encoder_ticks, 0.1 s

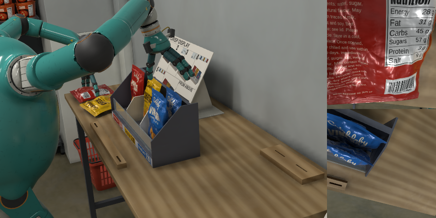R joints 89 109 -55 120 101 -94 114, 379 -419 257, 24 -14 -96, 17 -97 19, 126, tips 0 -86 139, 12 85 140, -12 85 140. L joints 87 77 -91 94 -83 68 -64, 481 358 -2, 0 0 -100, -15 -99 1, 126, tips 0 86 138, 12 -85 139, -12 -85 139. Torso joints 473. Base. Camera -401 -1499 672, 53 76 -36, 80 -59 -7
3064,3284,1418,3408,3201,981,3345,126,0,-86,139,12,85,140,-12,85,140,3041,2922,1011,3117,1104,2823,1316,126,0,86,138,12,-85,139,-12,-85,139,473,0,0,2048

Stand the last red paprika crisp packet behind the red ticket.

3064,3285,1418,3408,3201,981,3345,126,0,-86,139,12,85,140,-12,85,140,3016,2906,1007,3106,1089,2796,1318,126,0,77,142,12,-79,142,-12,-79,142,473,0,0,2048
